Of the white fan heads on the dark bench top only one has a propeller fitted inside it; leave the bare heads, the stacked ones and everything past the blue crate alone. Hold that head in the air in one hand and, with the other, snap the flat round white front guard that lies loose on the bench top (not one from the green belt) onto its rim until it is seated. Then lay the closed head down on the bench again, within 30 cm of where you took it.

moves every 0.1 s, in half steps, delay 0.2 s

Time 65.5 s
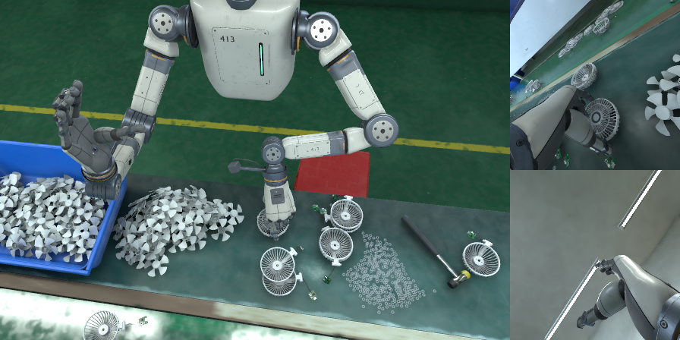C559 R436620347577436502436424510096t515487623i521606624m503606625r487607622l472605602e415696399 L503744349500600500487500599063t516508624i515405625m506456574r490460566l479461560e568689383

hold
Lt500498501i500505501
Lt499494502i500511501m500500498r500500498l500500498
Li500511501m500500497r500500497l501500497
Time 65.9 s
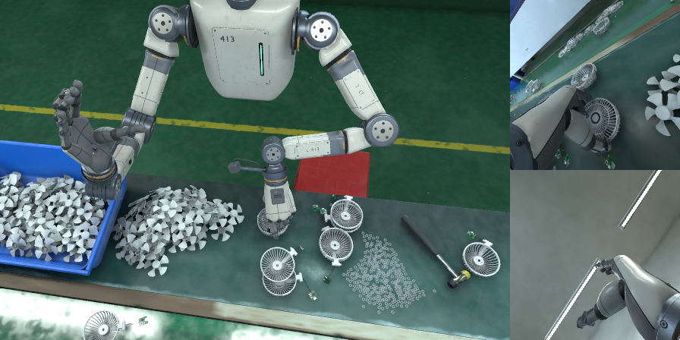C559 R436620347577436502436424510096t515487623i521606624m503606625r487607622l472605602e415696399 L503744349500600500487500599058t516503624i515405625m506456574r490460566l479461560e568689383

Lt500492501i500508500
Lm500500497r500500497l501499497
Lm500500497r500500497
Lm500500497l500500498
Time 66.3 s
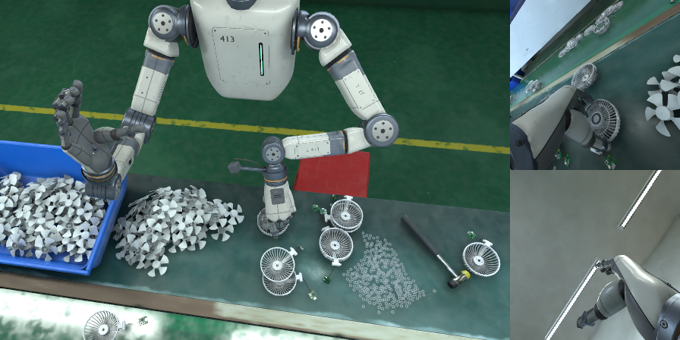C559 R436620347577436502436424510096t515487623i521606624m503606625r487607622l472605602e415696399 L503744348500600500487500599056t515503625i515407625m506456571r490460563l479461557e568689383

Lm500500497r500500497l500500498
L500496500
L500492500m500500497l500499498
L500486498t500493501m500500497r499499499
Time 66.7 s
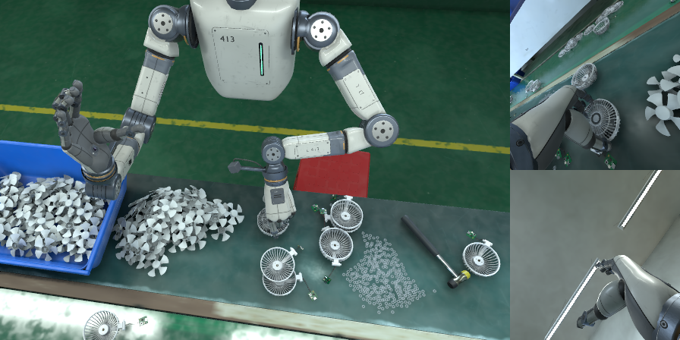C559 R436620347577436502436424510096t515487623i521606624m503606625r487607622l472605602e415696399 L503744349500600500487500599056t515503625i515407625m506456568r491460560l479460554e568689383

L500482500
L500478500
L500476500m500499499r500499499l500499499
L500478500
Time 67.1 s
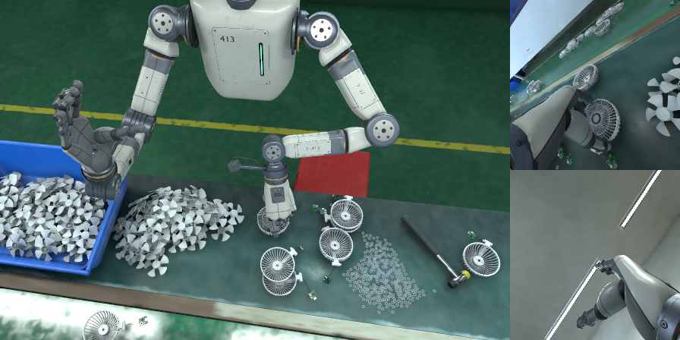C559 R436620347577436502436424510096t515487623i521606624m503606625r487607622l472605602e415696399 L503741349500600501487499599056t515503625i515407625m506456565r490459558l479459553e568688382

L500480500
L500486498
hold
L500500500
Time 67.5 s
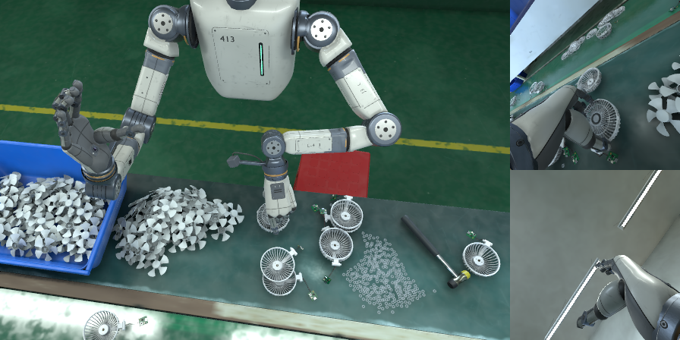C559 R436620347577436502436424510096t515487623i521606624m503606625r487607622l472605602e415696399 L504736349500600500487500599057t515503625i515407625m506455564r490458557l478458552e569686382

hold
hold
hold
hold
